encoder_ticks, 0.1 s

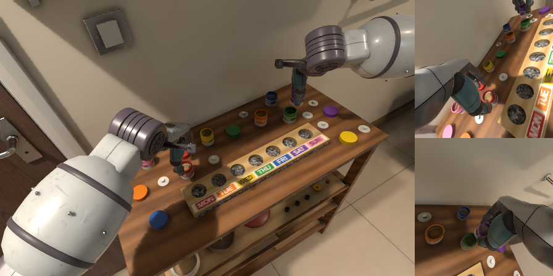R joints 119 52 -78 121 -128 107 -80, 717 -226 92, 1 -1 -100, 78 -63 1, 33, tips 21 31 153, 30 85 155, 5 83 154. L joints 110 65 -70 122 74 -64 23, 684 206 75, 0 0 -100, -82 57 1, 56, tips 21 -19 153, 30 -96 155, 6 -96 154. Torso joints 282. Camera 245 283 609, 65 -23 -73, -45 -89 -11
3399,2636,1159,3428,590,3263,1134,33,21,31,153,30,85,155,5,83,154,3299,2786,1254,3436,2886,1319,2308,56,21,-19,153,30,-96,155,6,-96,154,282

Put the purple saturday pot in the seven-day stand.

3454,2615,1095,3487,632,3261,1187,18,24,56,146,29,68,149,6,76,151,3299,2786,1254,3436,2885,1320,2308,56,21,-19,153,30,-96,155,6,-96,154,282
